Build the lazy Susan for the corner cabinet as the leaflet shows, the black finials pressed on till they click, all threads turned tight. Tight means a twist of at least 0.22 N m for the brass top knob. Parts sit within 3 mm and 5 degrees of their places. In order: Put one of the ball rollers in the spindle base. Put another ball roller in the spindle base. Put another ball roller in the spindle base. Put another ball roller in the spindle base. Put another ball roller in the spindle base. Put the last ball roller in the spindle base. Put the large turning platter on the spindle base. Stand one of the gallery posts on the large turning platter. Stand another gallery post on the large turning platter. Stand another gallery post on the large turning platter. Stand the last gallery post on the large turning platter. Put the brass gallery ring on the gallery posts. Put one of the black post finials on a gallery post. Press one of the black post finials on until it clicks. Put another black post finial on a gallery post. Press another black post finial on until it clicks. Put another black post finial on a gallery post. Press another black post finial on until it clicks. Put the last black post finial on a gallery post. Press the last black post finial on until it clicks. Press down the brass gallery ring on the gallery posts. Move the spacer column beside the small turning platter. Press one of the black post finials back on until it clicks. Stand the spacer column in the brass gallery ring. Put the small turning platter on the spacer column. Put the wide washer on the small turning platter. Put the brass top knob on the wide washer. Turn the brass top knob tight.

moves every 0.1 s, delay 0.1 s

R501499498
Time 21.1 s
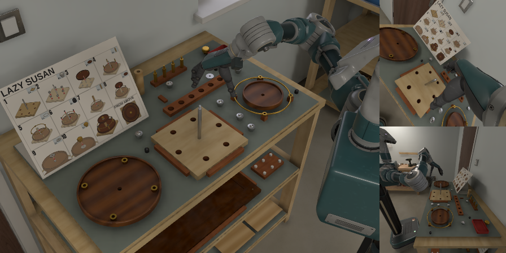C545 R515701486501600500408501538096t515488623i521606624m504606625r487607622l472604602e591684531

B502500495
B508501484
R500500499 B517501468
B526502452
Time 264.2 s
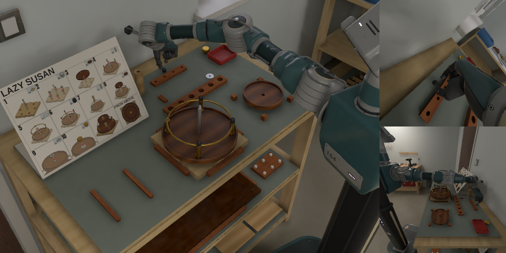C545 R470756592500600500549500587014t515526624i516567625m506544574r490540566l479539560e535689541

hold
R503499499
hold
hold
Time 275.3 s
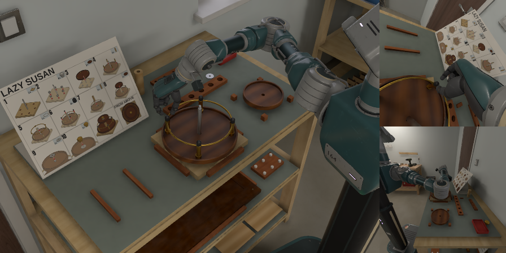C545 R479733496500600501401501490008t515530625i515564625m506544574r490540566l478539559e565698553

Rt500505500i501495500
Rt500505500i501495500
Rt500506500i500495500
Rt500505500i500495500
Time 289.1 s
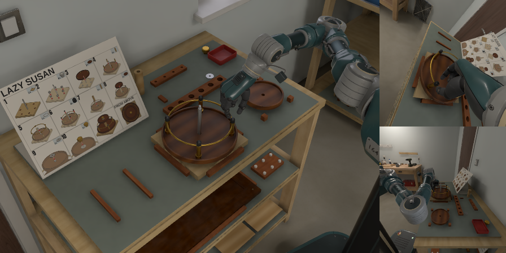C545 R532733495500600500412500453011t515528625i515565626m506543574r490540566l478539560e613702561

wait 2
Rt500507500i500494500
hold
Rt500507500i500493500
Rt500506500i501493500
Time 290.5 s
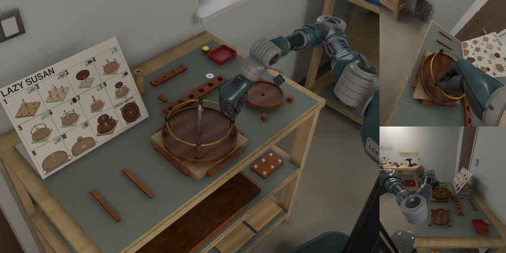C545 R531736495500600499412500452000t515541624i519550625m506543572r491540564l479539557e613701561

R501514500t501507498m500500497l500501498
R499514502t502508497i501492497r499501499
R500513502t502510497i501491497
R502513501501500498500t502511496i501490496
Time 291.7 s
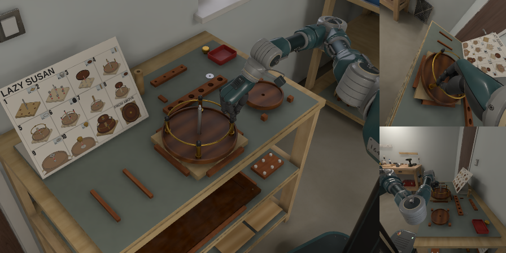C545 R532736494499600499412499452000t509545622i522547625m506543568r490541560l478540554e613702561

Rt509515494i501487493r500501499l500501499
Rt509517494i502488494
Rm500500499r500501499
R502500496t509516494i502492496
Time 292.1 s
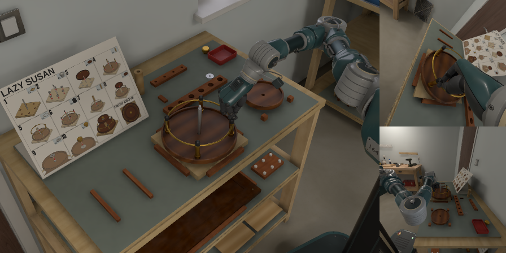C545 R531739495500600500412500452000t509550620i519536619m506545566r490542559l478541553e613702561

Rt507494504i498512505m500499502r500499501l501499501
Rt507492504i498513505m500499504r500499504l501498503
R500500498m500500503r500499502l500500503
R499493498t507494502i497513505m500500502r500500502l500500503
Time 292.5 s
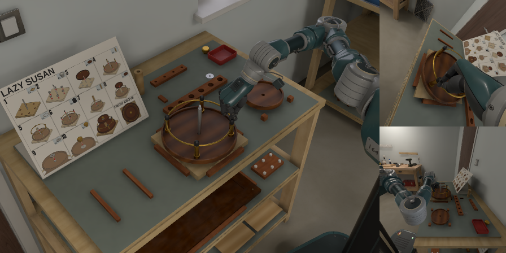C545 R531739495500600500412500452000t508548622i519538621m506544567r490542559l478541554e614702561

R499484498t507490502i497517505m500500504r500500502l500500502
R499484497t508486502i497520504m500499505
R500492498i497521504r500500502l500500502
Ri497518503r500500502
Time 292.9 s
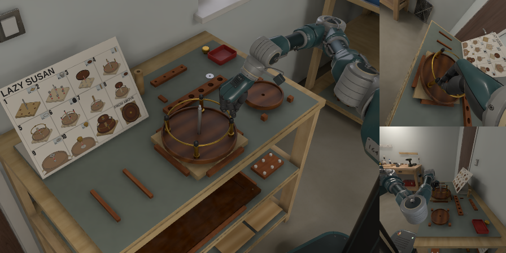C545 R531735495500600500412500452000t507545622i518544623m506544571r490541562l478540557e612702561

Ri499510501r500500502l500500501
R500503499r500500502
R500506497t500499500l501499501
R500502496r500499501
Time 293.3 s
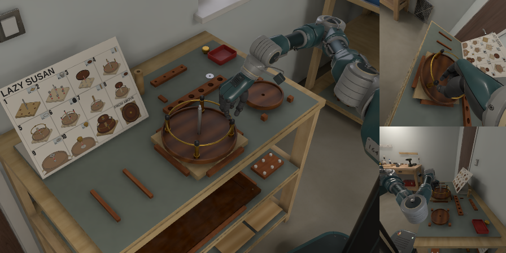C545 R531734495500600500412500452004t515533624i516561626m506543574r490541565l478540559e612701561

R500494496
R500492497
hold
hold
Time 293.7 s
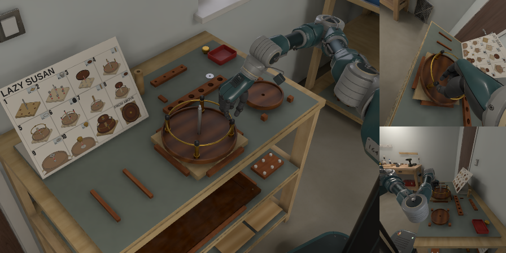C545 R531734494500600500412500452005t515532624i516561625m506543574r490540566l479539560e611701561

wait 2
Rt500504500i500496500
Rt500505500
Ri500495500
Rt500505500i501495500
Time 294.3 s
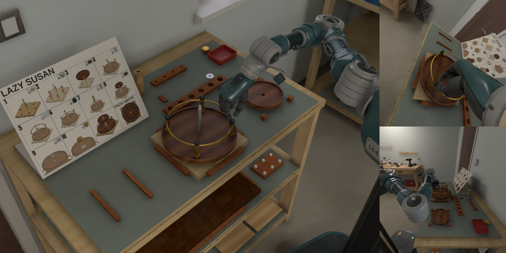C545 R531733494500600500412500452000t515536624i516558626m506543574r490540566l479539560e611701561

Rt500504500i501495500
Rt500504500i501495500
R501501499t500503500
R501506500t500507498i501492498l500500499
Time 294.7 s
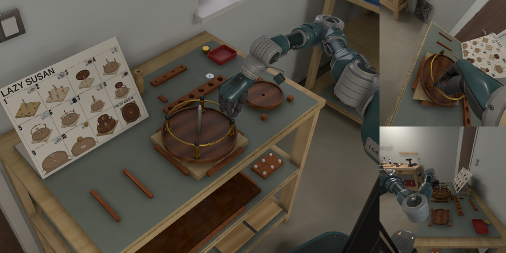C545 R531733494500600500412500452000t515540625i517553626m506543574r490540566l479539560e611701561

R502508500t501517494i502482493m500500497r500500497l500500498e503504498
R502506499500501500500t502523490i504477489l501500497
Rt501513496i499487495m500500497r500500497
Rt502504499i494497499m500500497r500500497l501500497
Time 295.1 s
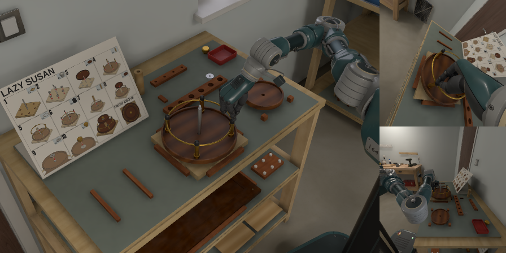C545 R532736494500600500412500452000t511548622i521544624m506543571r490540563l479539557e612702561

Rm500500497r500500497
Rt507497502i499506502m500500499r500501499l499501499
Ri499507502m500500502r500501502l500500502
Rm500500504r500500504l500500503
Rm500500504l500500503
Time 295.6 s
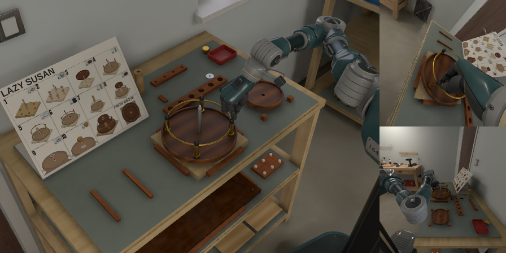C545 R532736494500600500412500453000t508544623i518544623m506543569r491540561l479540556e612702561

Rr499500502l500500502
Rm500500502r499500502
hold
Rr500500501l500500501
Rt507499501
Rt506499501
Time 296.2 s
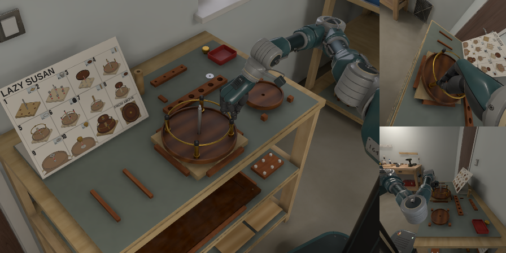C545 R532736494500600500412500453000t508543624i518544623m506543574r490540566l479539559e612702561

R499503499i500507503
R499508499
R499512500i500508503
R499513500t506504499i501503501m500500499r500500499l501500499
R498512500t506509498i501501500m500500498r500500498l501500498
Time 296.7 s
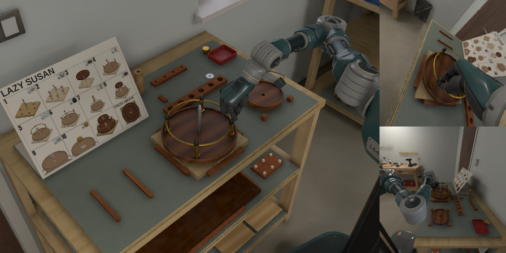C545 R532737494500600500412500453000t508542624i519542622m506543574r490540566l478539560e613702561

R497510500t506510497i500502501m500500497r500500497
Rt506511497i500501500m500500497l500500498
R499503499t507511497i500500501m500500497r500501498l500500498
R499503498t507512497i500499500r500501498
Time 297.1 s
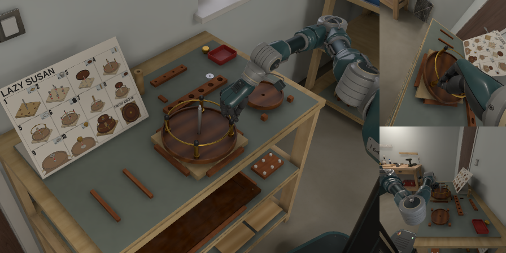C545 R532740494500600500412500453000t508544623i520538620m506543571r490540563l479539557e614701561

R498502496t508514496i500497499m500500498r500501498l500501498
R497502495t508514496i500495498r500501498
R495501496t508516495i500494497m500501498r500501498l500501498
R496501498t508512496i500497498
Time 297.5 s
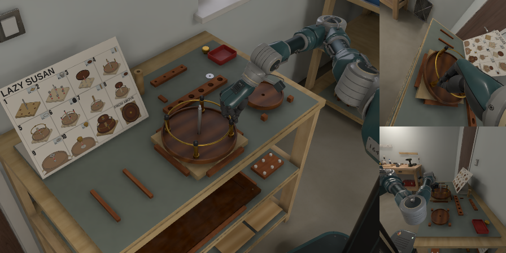C545 R532740494500600500412500453000t508545624i519540622m506544569r490541561l478540555e613701561

R498502500t507508498i499501500l501500500
R499502500m500499501r500499501l501499501
Rt507508498m500499502
Rr500499502l500499501
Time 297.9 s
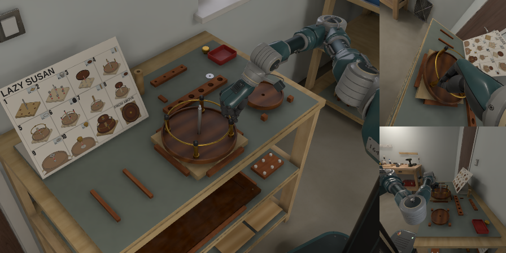C545 R532740494500600500412500453000t507545624i519540621m506544568r490541561l479540555e613701561

Rl500500501
Rm500500501
R498495499t508506499i499504502m500500501l500500501
R498485499t508498501i498512504m500500503r500500502l500500502e497502500
R498483498t508490501i497518504m500499503e495502500
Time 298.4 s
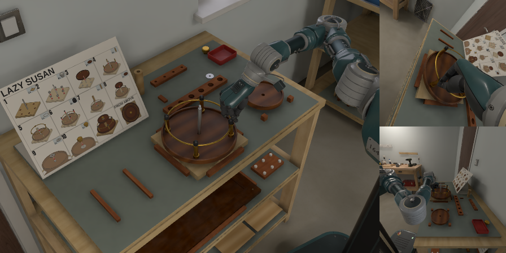C545 R532739494500600500412500453000t507545624i518541622m506543570r490541562l479540556e613701561

R500490498t508487501i497519503m500499503r500500502l500500502
Rm500500503r500500502l500500502
Ri498513503m500501502r500500502
R500496499i499508502
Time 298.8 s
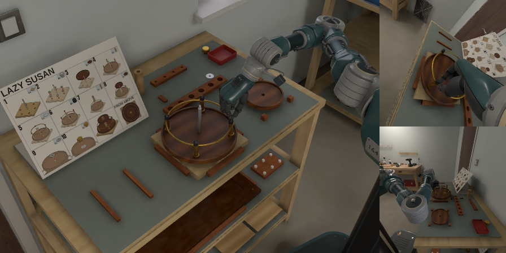C545 R531735494500600500412500453000t512537624i517552623m506543573r490541564l478540558e612702561

R499488499
R500482498i500501500
R500482498
R501488499
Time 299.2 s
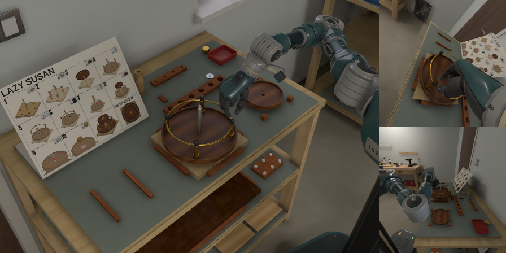C545 R531731494500600500412500453005t515532624i516562626m506544575r490541566l478540559e610701561

hold
hold
R500499499
Rt500498501i500503501m500500501
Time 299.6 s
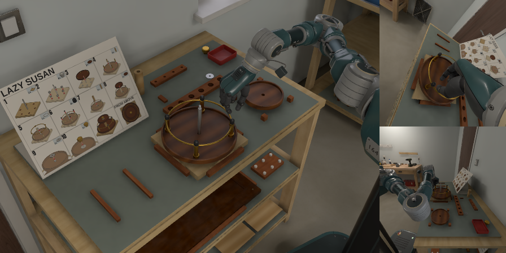C545 R531728494500600500412500453005t515532624i516561625m506544575r490541566l478540559e610701561

Rt499488502i500515503m499501513
Rt499473502i503530502m498514534
Rt500463499i506533500m497544547
Rt501467497i507530496m501555537
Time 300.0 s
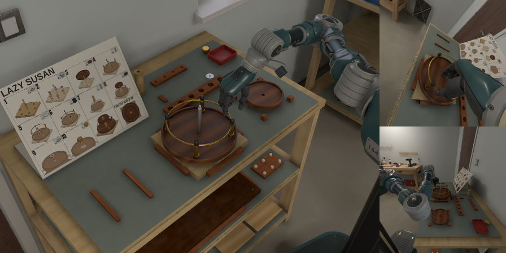C545 R531727494500600500412500453036t514515627i517583628m505549599r490541566l478540559e609701561

Ri506517496m502542517
Rm502526502
Rm501512499
Ri500501500
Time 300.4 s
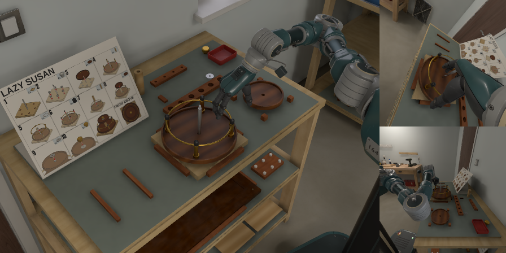C545 R531727494500600500412500453096t515489623i524605624m506602626r490541566l478540559e609701561

Rt500499500
hold
Rt500503501
R499498502500502500500t500511501i500494501m500494499
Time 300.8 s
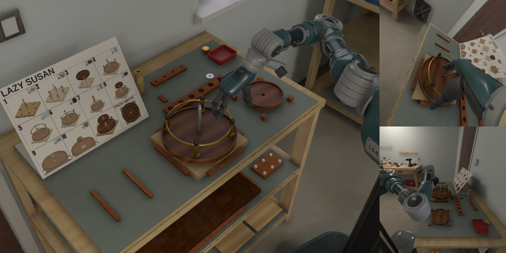C545 R531727494500600500412500453096t515488623i524606624m506606626r490541566l478540559e609701561

R497495507500505500500t500512501i500488501m500488500e499503498
R493495514500510500500t500512500i500488501m500488500
R490498520500515500500t500511500i500488500m500487500
R488502523500517500500t499513500i500488500m500488500
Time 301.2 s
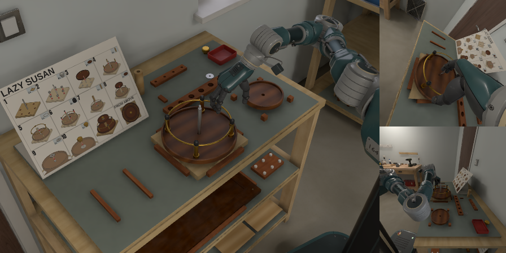C545 R530726497500600500409500459080t516500624i524595625m506596625r490541566l478540559e609701561

R487503524500518500500t500514500i500489500m500488500
R487503524501519500500t500513500i500489500m500488500e499500500
R486502523501519500500t500511500i500488500m500488500e496500500
R485502520500518501500t500509500i500488500m500488500e495498500
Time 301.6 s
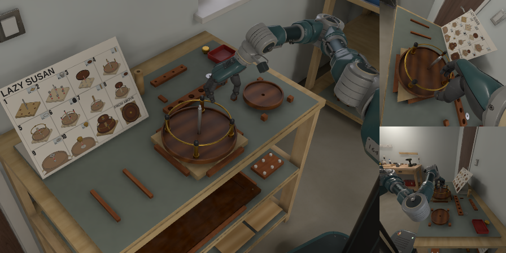C545 R523727509501600500401501488047t515517624i524579626m506579625r490541566l478540559e610700561

R484502517500518501500t500509500i500488500m500488500e491496500
R482503513501518500500t500502499i500498499m500498499e483495500
R480502510501518500500t501512497i499493498m500494498r500500498l501500498
R478502507500518500500t500502500i500498500m500498500r500499500l501499500
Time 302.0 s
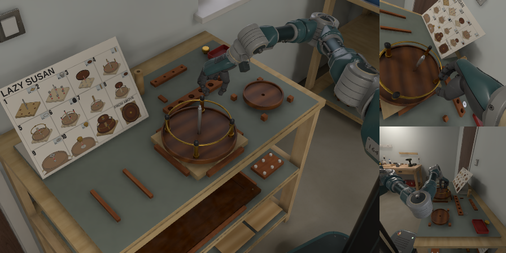C545 R517728515500600500401500512027t515526624i524568625m506568625r490541566l478540559e606699561

R477502505500518500500t500505499i500496500m500496500
R475503501500518500500t501512497i500493499m500493498r500500498l500500499
R474503498500518501500t500499500i500499500m500499500r500500501l500500501
R473502496501519501500t500507499i500497499m500496499r500501499l500501499
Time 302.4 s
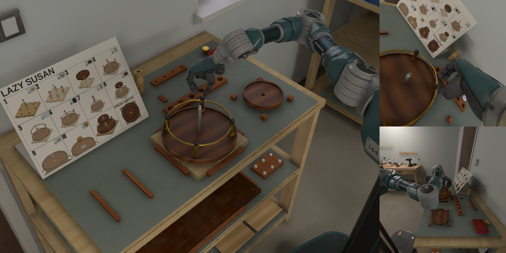C545 R505730517500600499409501540011t516536622i523562624m506562623r490540564l479539558e594695560

R473502495501519500500t499492503i500504501m500504502r500500502l500500501
R473502494500518500500
R474502494500517500500
R479504495500514500500
